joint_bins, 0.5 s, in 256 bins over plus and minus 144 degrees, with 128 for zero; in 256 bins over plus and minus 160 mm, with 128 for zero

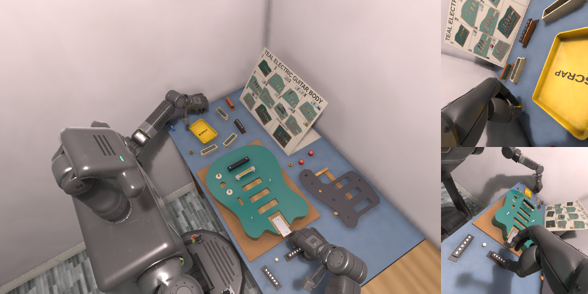R joints 55 65 -66 104 107 -67 -63, 377 -246 958, 0 0 -100, -2 100 0, 26, tips 15 26 124, 23 67 125, 6 67 126, -10 40 66, -21 39 59. L joints 0 34 22 88 38 -57 -44, 426 559 848, 12 39 -91, -96 27 -1, 0, tips 15 -38 125, 16 -56 127, 6 -43 74, -10 -40 66, -22 -39 59. Torso joints 379. Base. Camera 126 -319 1890, 21 50 -84, 86 -51 -9

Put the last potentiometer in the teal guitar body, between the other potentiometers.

128 128 128 128 128 128 128 68 128 128 128 128 128 128 128 128 128 128 128 128 128 128 128 126 130 129 134 131 123 129 0 129 120 124 129 136 124 128 128 126 128 128 126 129 128 126 128 128 128 128
